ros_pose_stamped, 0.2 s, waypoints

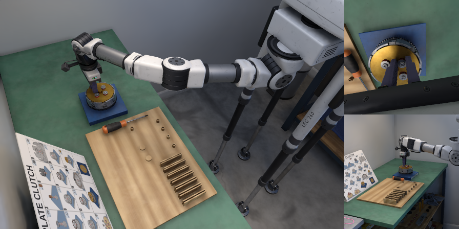R 787 -409 105, 0 0 -100, 4 -100 0, 19. Base. Camera 932 410 933, -35 -52 -78, -87 49 7
pose: {position: {x: 0.7873, y: -0.4092, z: 0.1051}, orientation: {x: -1.000, y: -0.019, z: -0.001, w: 0.000}}
gripper: {position: 0.0186}
base: {forward: 0.0000, left: 0.0000, turn_left: 0.000}

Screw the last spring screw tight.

pose: {position: {x: 0.7864, y: -0.4095, z: 0.1051}, orientation: {x: -0.998, y: 0.064, z: -0.001, w: 0.000}}
gripper: {position: 0.0000}
base: {forward: -0.0001, left: 0.0000, turn_left: 0.000}
